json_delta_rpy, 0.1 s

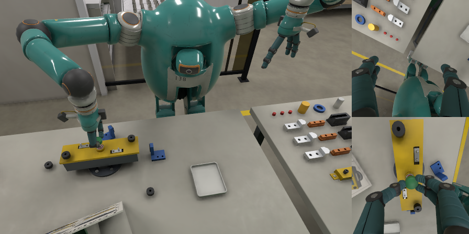R 419 -380 982, -6 -4 -100, -100 1 6, 18, tips 0 -17 144, 12 18 146, -12 18 146. L 300 270 1152, 1 0 -100, 42 -91 1, 126, tips 0 75 145, 12 -74 147, -12 -74 147. Base. Camera 918 -227 1548, -70 15 -70, 19 98 2

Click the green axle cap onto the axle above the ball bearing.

{"right": {"position": {"x": 0.0, "y": 0.2, "z": -1.2}, "grip": 0.02}}
